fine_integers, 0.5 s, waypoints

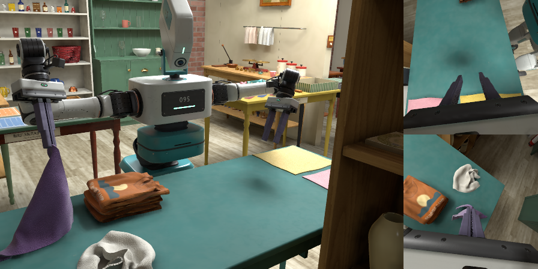R 410 -580 1038, 46 -2 -89, 36 -91 20, 2. L 412 231 919, 11 -44 -89, -99 -2 -12, 50. Base. Camera 1396 -782 1350, -79 55 -29, 57 82 2
41039,-58016,103820,28823,6182,6908,243,41246,23139,91906,20044,-20133,5929,5005,0,0,0

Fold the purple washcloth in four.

42166,-56094,113731,25956,9386,9622,0,41744,22580,92405,19070,-19294,6628,5005,7,-13,-2
